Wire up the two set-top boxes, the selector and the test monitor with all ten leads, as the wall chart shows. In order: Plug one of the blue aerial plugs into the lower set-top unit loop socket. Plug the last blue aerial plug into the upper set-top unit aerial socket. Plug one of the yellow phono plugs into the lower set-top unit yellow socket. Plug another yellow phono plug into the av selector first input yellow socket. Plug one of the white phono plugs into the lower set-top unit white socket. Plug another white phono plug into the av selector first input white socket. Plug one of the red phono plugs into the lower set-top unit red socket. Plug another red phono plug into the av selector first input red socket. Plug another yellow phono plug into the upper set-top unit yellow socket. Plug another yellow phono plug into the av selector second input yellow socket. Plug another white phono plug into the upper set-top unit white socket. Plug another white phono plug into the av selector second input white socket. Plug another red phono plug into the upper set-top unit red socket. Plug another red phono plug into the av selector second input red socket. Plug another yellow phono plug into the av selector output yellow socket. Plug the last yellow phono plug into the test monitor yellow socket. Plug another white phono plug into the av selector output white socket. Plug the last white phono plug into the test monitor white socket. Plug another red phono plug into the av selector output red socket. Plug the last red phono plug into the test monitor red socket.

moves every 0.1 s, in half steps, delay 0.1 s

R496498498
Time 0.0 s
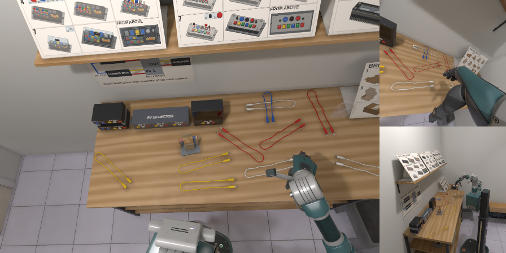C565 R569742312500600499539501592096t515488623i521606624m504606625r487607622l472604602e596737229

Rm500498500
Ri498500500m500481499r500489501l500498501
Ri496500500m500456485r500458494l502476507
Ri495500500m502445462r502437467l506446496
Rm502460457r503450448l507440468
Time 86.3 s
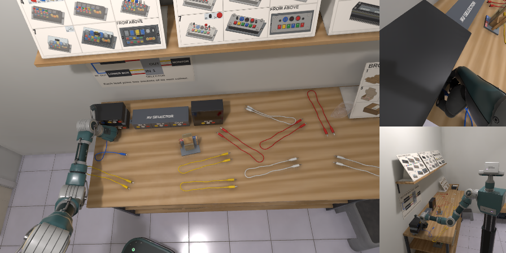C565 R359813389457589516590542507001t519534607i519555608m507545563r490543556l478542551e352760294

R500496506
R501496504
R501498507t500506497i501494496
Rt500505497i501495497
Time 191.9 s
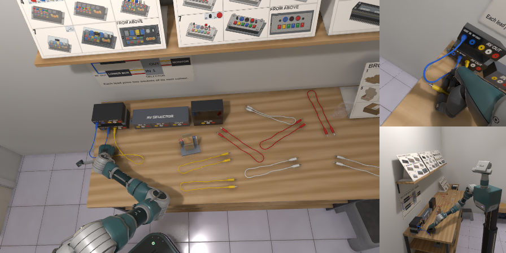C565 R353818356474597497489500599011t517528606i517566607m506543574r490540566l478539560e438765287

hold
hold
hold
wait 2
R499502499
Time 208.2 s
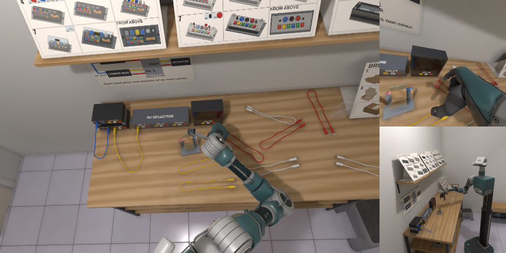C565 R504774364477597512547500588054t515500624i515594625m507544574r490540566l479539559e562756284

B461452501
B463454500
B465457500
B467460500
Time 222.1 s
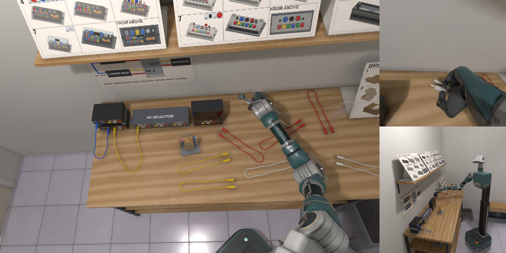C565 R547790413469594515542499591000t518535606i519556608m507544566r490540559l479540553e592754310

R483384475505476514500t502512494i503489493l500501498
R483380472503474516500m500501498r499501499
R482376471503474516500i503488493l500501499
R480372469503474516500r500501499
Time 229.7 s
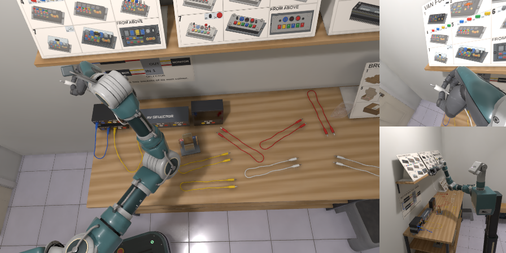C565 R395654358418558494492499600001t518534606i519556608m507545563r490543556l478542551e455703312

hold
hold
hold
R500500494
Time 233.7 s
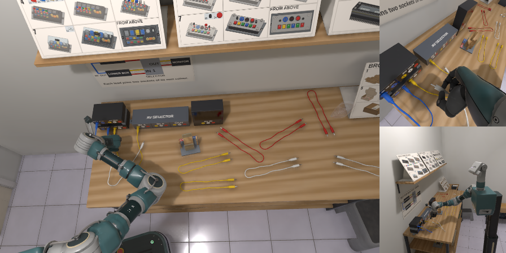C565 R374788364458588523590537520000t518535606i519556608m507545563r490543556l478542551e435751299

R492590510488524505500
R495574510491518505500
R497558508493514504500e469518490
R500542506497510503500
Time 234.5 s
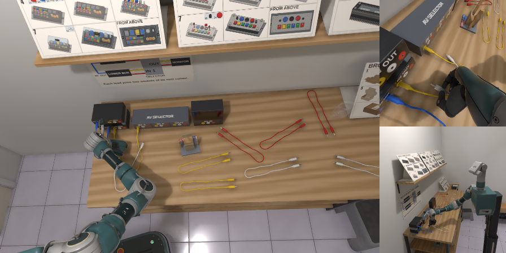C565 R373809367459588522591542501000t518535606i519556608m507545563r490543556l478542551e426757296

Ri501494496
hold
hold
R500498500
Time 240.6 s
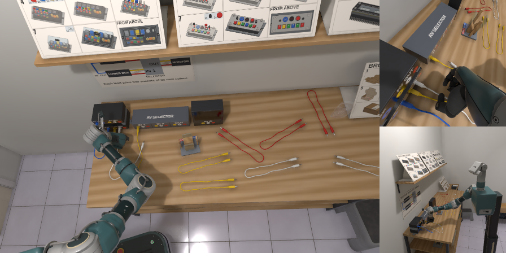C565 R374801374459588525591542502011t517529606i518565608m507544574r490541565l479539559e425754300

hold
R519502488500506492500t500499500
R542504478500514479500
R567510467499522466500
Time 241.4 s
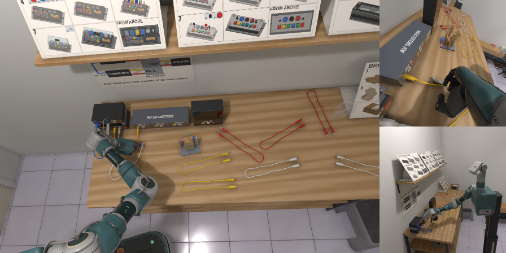C565 R396806366497596527598509480011t517528606i518565608m507544574r490540566l479539559e429754298

R533504483497512481500
R516500491
hold
R500498497499500499500
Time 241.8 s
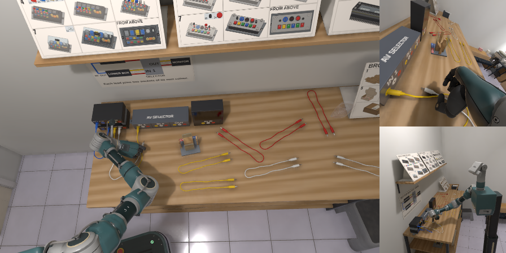C565 R401807364506597525597500475011t517528606i518565608m507544574r490540566l479539559e429754298

hold
hold
R502508509500498500500
R506518519501494501500
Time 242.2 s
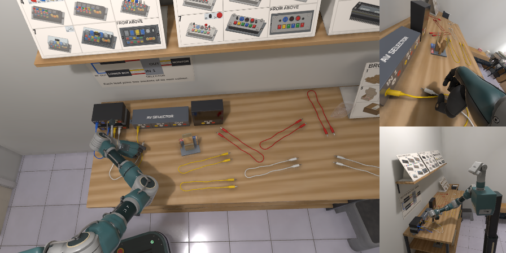C565 R402807364507597525597500475011t517528606i518565608m507544574r490540566l479539559e428754299

R510526529501490501500
R512530535500490500500
R511532530500492500500
R506532522501494501500
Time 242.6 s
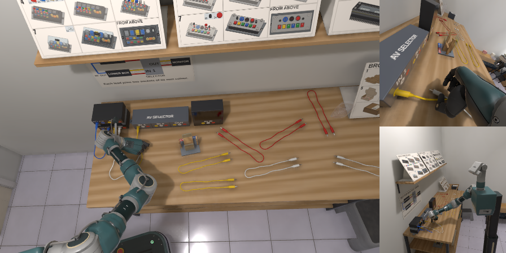C565 R404814371505597525598500481011t517528606i518565608m507544574r490540566l479539559e426753300

R503528506
R505522493501498499500
R505512485
R507504481
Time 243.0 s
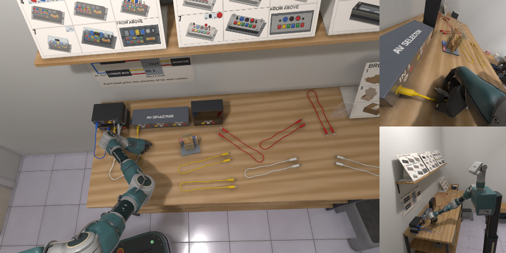C565 R405819372504597526599500483011t517528606i518565608m507544574r490540566l479539559e426754299

R507500483
R505500488
R498498491
R492496494
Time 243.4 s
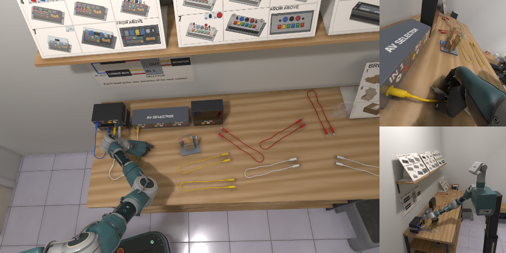C565 R406819369504597526599500483011t517528606i518565608m507544574r490540566l479539559e428755298

hold
R496498498
hold
hold
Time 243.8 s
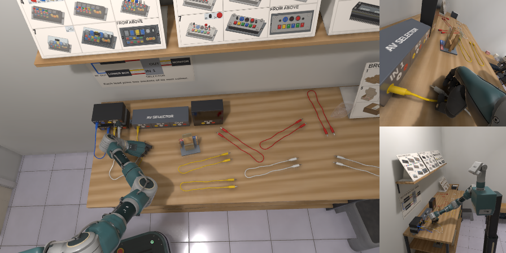C565 R405819369504597526599500483011t517528606i518565608m507544574r490540566l479539559e427755298

hold
R499498499500502500500
R496502498500508500500
R493504498500512500500
R493506498500512500500
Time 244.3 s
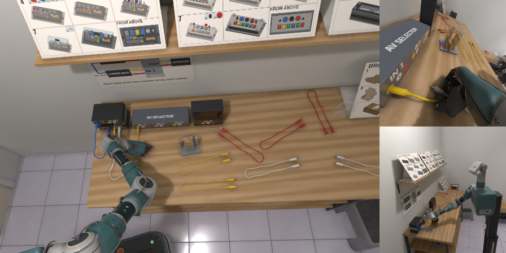C565 R405820369505597525598500480011t517528606i518565608m507544574r490540566l479539559e425755298

R496508498500508500500
R499510499
R499510499500502500500
R500498497500500500500
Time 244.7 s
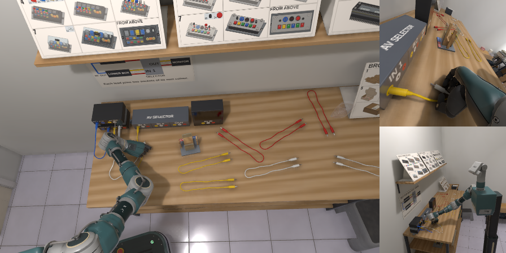C565 R404821369506597525597501475011t517529606i518565608m507544574r490540566l479539559e423756299

hold
hold
hold
hold
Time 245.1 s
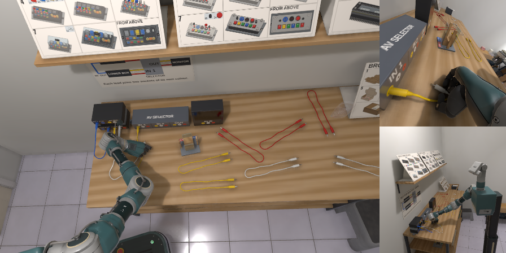C565 R404821369506597525597501475011t517528606i518565608m507544574r490540566l479539559e423756299

hold
Rt500502501i500497500
R499502499t500505500i500495500
hold
Rt500504500i500495500
Ri501495500
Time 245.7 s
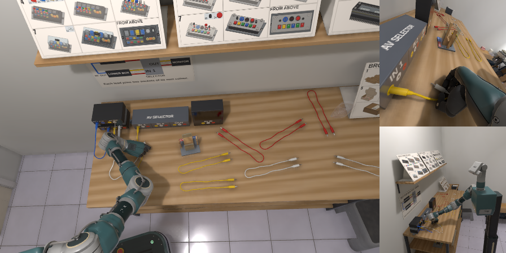C565 R404821369506597525597501475006t518532606i518561608m507544574r490540566l479539559e423756299

Rt500502500i501495500
Rt500503500i501495500
Rt500503498i500496498
Rt501512494i502488493m500500498r500500498l500500498
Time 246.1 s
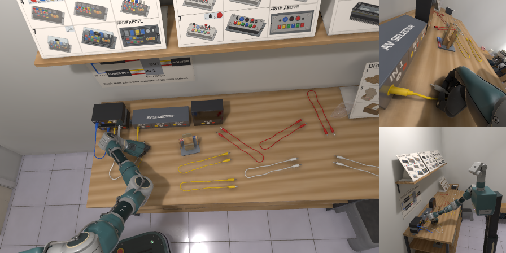C565 R404821370506597525597501475002t518533607i519556608m507544574r490540566l479539559e423756299

R501500499501498501500t502520488i504482487m500500497r500500497
R501494507504492513500t502517491i503484490m500500497r500500497l501500497
R502486517504482529500t502516492i502486491m500500497r500500497
R504478529505472541500t502514493i503487492m500500497r500500497l501501498
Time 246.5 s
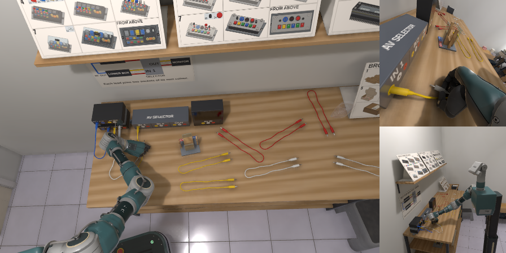C565 R404820371499596526597507479000t518535606i519555607m507544571r490540563l479539557e428755297

R504474534505468547500i502488493m500500497r500500497l500500498
R502476544503472543500t501513494m500500497r500500497l500500498
R499482547502478533500m500500497l500500498
R497490538502488520500t501512494i502489493m500500497r500501497l500501498
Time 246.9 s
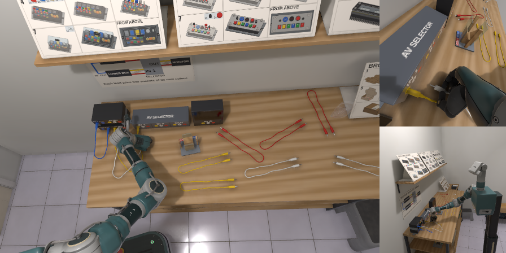C565 R404815379465590525593537499000t517535606i519555608m507544567r490540559l479540554e438752296

R497496521t502512494m500500497l500501498
R498498507
Rm500501498r500501499l500501499
Rl500501499
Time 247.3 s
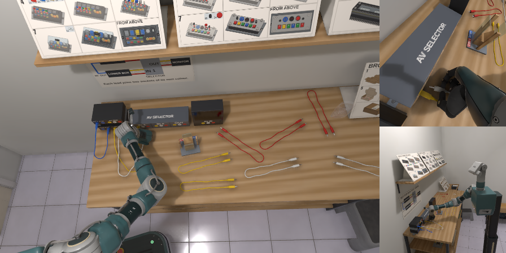C565 R403815384459588524591542503000t517535606i521555608m507544564r490541557l478541552e437752297

Ri499489494r500501499
Rr499501499
hold
hold
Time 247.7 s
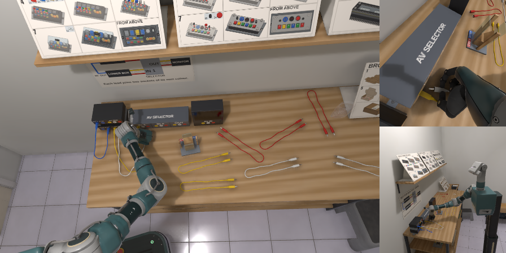C565 R403815384459588525591542503000t516535606i525553608m507545563r490542556l478542551e437752297

hold
hold
Rt505512494r500501500
hold
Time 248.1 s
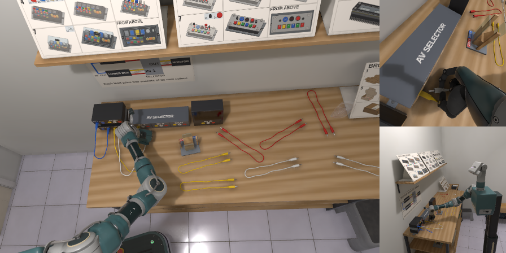C565 R403815384459588525591542503000t516535606i525553608m507545563r490542556l478542551e437752297

Ri496490493
hold
hold
Rt504512493i501490494
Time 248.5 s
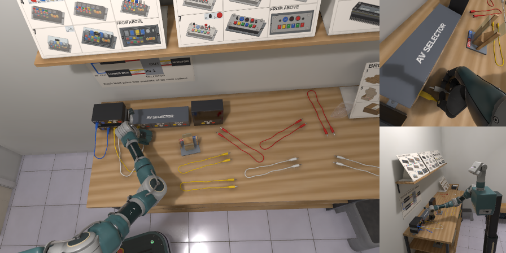C565 R403815384459588525591542503000t518535607i519555608m507545563r490543556l478542551e437752297

hold
R499498499
R497496503500498500500
R497494508
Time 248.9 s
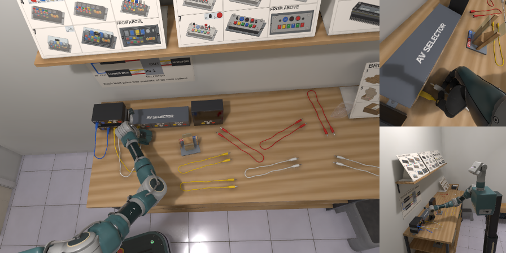C565 R403815384459588524591542503000t520534606i519555608m507545563r490543556l478542551e437752298

R498496510
R498498510
R497498508
R497498508
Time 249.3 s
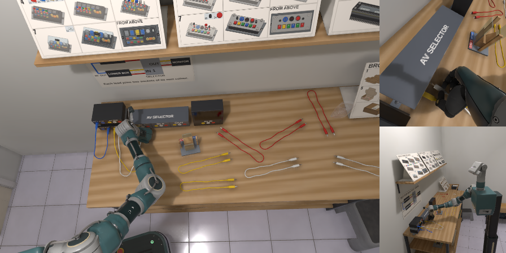C565 R403814387458588524591542503000t520534606i519555608m507545563r490543556l478542551e435751299

R498498507500500500500t500512494
R501498507
hold
hold
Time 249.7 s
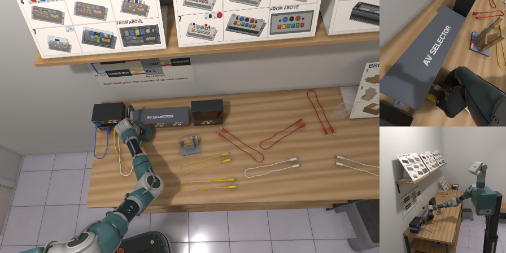C565 R403815388458588524591542503000t518535606i519555608m507545563r490543556l478542551e434750300

R497496503
R497496508t503517491i503485490m500500501
R495496515t503522487i504481486
R495496518i505480485
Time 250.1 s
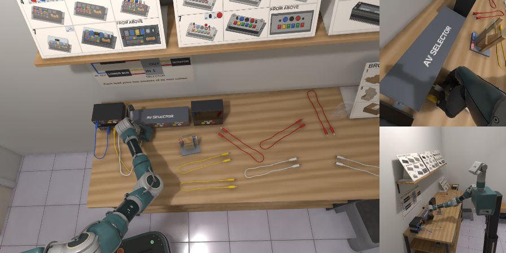C565 R403814389458588524591542503000t518535606i519555608m507545563r490543556l478542551e432750301

R496494517t504522486
R496494520m500500499
R496494520
R496496517
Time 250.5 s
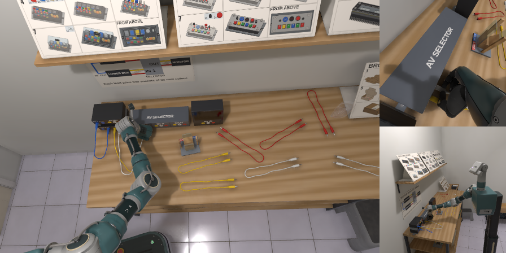C565 R403814391459588524591542503000t517536606i519555608m507545563r490543556l478542551e430749303

hold
hold
R497498500t503517490i504484489e508496500
R499498490t501506497i501494497
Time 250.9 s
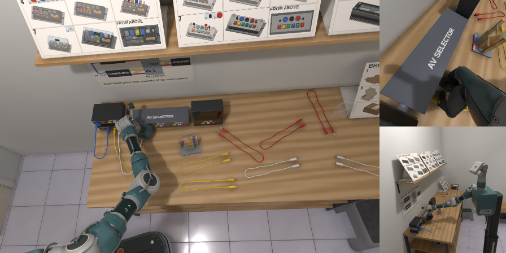C565 R403814391459588524591542503000t517536606i519555608m507545563r490543556l478542551e431749303

R499498490t499500500i500500501
Rt499499500i500501500
Rt499498500i500501499
Rt500497500i500501499
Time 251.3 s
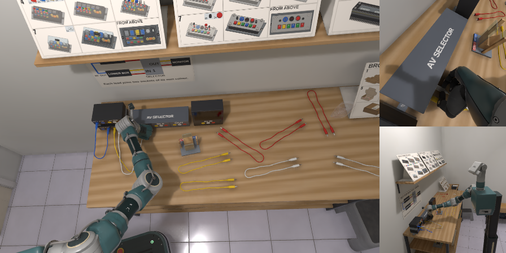C565 R403814390458588524591542503002t517534606i518557609m507545563r490543556l478542551e433749302

Rt500494501i499506499m500499502r500499501l500499501
R499498496t500493500i499509499m500499506r500500503l500500503
R503492495t500496500m500498507r500499504l500499503
R506484492t501500500i500502500m500499507r500497505l501498506
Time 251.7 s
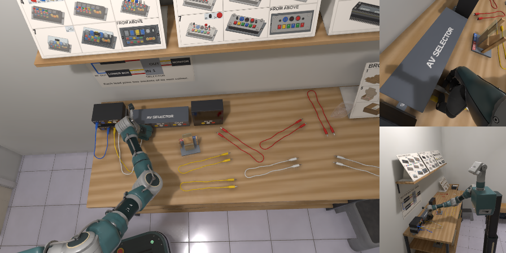C565 R403814390458588524591542503012t516527606i518565607m507544567r490542558l478541553e433749301

R509472484t501502500m499500506r500498506l501499503
R511466474l500500503
R511460455r500501503l500500502
R510460442r500500502l501499502
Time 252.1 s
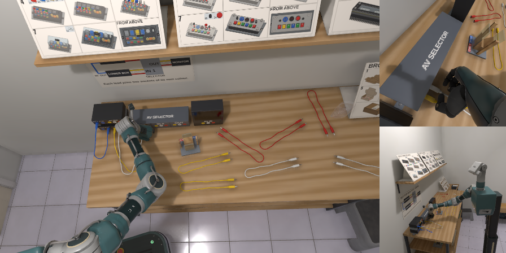C565 R405808386459588524591542503011t517529606i518565608m506543573r490540564l478540557e440749298

R507466442l501500501
R504474456500502500500l501500501
R500486476
R498496491500500500500
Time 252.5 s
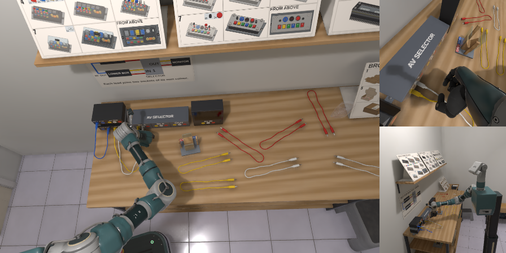C565 R407802375459588525591542503010t517529606i518565608m506543574r490540566l479540559e447750292

hold
hold
R521488484500494494500t500497500i500503500e526486493
R546476467500490492500t499491500i499508500e552476480
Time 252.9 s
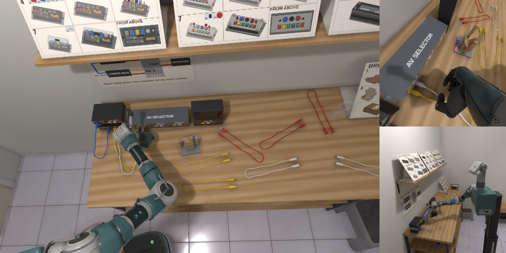C565 R407802375459588524591542503011t517529606i518565608m506543574r490540566l479539559e449749292

R575464452501484486500t498487502i498513501e578464465
R593456438502480482500t497485509i498516509e593448451
R601450433503478479500t498486514i498517517
R601448433504478480500t500485514i499513514
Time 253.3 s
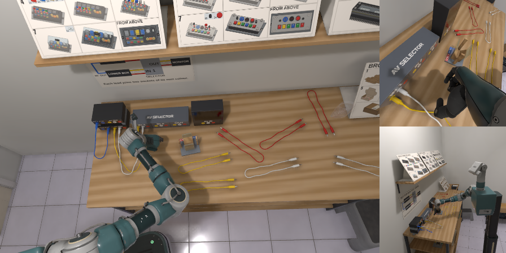C565 R424794364467592521594530515034t515514613i515582615m506543574r490540566l479539559e468738282

R603450435505478479500t501488509
R603450435505478479500t502493504i500503502
R595452439507480481500
R584452446505480482500t500499500
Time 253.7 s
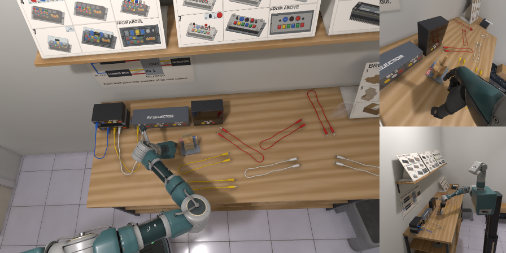C565 R446784350478595521594515532054t516500625i515593626m506543574r490540566l479539559e486708270

R576456450505482485500t499500500e504292502
R573458453505484485500e486326494
R567462458505488488500t499500500e481374485
R549474467505490490500e482420489
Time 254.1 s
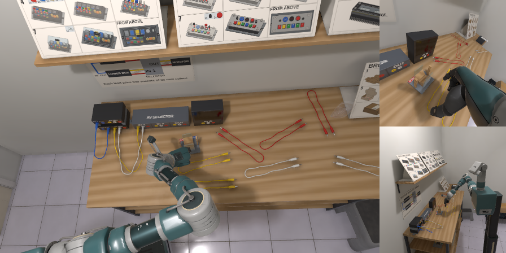C565 R462776340486597522590503544054t515499625i515594626m506543574r490540566l479539559e485672269

R528486480503494495500
R512494489
hold
hold
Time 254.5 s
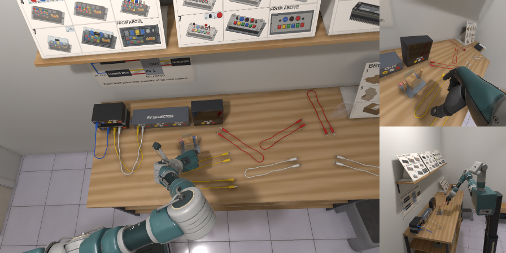C565 R468774337488597523588500547054t515499625i515594626m506543574r490540566l479539559e483666268

hold
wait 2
B498497502
B495493505
B492487509
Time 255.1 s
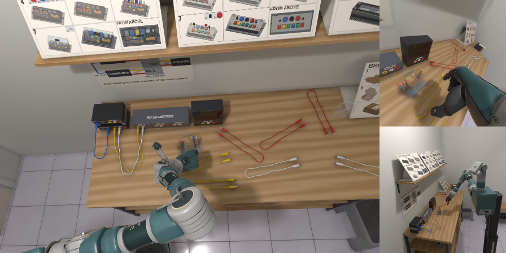C565 R468774337488597523588500547054t515499625i515594626m506543574r490540566l479539559e485666269

B489481513
B485475517
B482471520
B480467523
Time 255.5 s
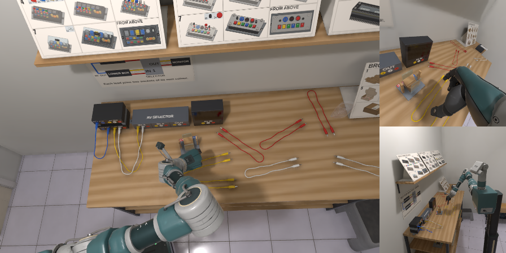C565 R473774338487597522586500551054t515499625i515594626m506543574r490540566l479539559e493666271

B478463526
B476460528
B474457530
B473454532
